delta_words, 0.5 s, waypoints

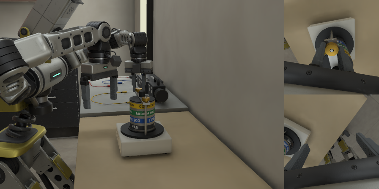R -129 244 851, 0 100 0, -57 0 -82, 110. L -14 288 1176, 0 100 0, 98 0 -22, 28. Base. Camera 1298, 0 26 97, 100 0 0

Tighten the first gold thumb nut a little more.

R right 0 tipaway 0 L right 1 cw 46 close 7 B500500500
